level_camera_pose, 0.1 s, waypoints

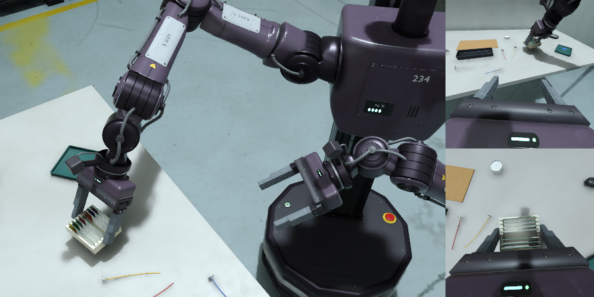R -250 774 542, -34 84 -42, -78 0 63, 85. L 108 723 561, -89 41 -22, -24 0 97, 90. Camera 826, 1 71 70, 100 -1 0
R438693385466584458422500563085 L527681390411541478476500597090

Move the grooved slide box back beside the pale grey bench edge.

R431694386459584464433500574081
